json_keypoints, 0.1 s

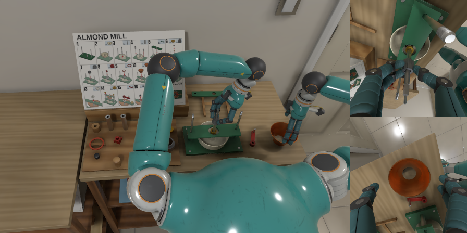R 383 -308 91, 0 1 -100, -94 34 0, 126, tips 0 -73 146, 12 71 146, -12 71 146. L 405 -26 142, -9 38 -92, -96 -28 -3, 16, tips 0 17 145, 12 -16 146, -12 -16 146. Base. Camera -191 207 890, 63 -8 -77, -9 -100 2
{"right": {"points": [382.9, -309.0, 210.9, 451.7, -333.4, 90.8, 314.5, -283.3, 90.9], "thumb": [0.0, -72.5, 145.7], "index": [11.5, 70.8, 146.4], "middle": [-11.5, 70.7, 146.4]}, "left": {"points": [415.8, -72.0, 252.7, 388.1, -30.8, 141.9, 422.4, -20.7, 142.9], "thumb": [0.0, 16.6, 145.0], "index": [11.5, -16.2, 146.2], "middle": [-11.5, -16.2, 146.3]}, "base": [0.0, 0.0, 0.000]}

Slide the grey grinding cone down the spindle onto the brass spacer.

{"right": {"points": [382.9, -309.0, 210.6, 451.6, -333.4, 90.6, 314.4, -283.3, 90.7], "thumb": [0.0, -71.9, 145.8], "index": [11.5, 71.2, 146.0], "middle": [-11.5, 71.1, 146.2]}, "left": {"points": [416.6, -71.8, 233.7, 395.3, -28.9, 123.1, 415.1, -22.7, 123.7], "thumb": [0.0, 2.5, 139.0], "index": [11.5, -4.7, 142.2], "middle": [-11.5, -3.4, 141.4]}, "base": [0.1, 0.0, 0.000]}
